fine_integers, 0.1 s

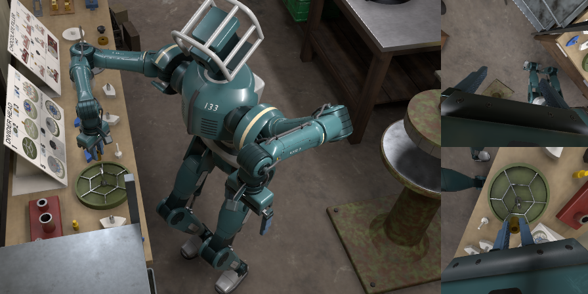R 405 -201 156, -1 0 -100, 96 28 -1, 21. L 354 434 414, 0 0 -100, 0 -100 0, 110. Base. Camera 929 871 1426, -50 -47 -73, -72 69 4
40468,-20123,15645,-18809,-25062,163,2071,35369,43425,41425,-31409,-1,-17,11000,0,0,0

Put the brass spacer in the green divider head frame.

41539,-18884,14495,-18763,-25151,48,0,35372,43447,41397,-31419,-1,-11,11000,-5,-1,0
